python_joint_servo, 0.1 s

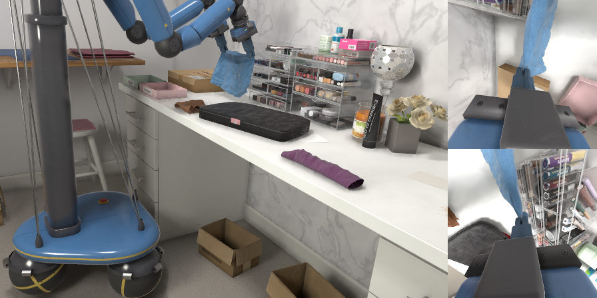R joints -5 21 106 -2 -101 -86, 615 -182 972, 44 0 -90, 90 -1 44, 2. L joints -23 26 98 -10 -100 -71, 616 29 971, 43 -1 -90, -90 0 -43, 4. Torso joints 672. Base. Camera -353 -1533 1126, 51 80 -32, 85 -52 6
right.servo_j([-0.079, 0.364, 1.856, -0.038, -1.769, -1.500])
right.gripper.move(0.002)
left.servo_j([-0.401, 0.454, 1.708, -0.167, -1.740, -1.232])
left.gripper.move(0.004)
torso.move(0.672)
base.move(0.000, 0.000, 0.000)

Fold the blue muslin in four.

right.servo_j([-0.075, 0.358, 1.845, -0.035, -1.768, -1.503])
right.gripper.move(0.004)
left.servo_j([-0.405, 0.446, 1.696, -0.165, -1.732, -1.223])
left.gripper.move(0.005)
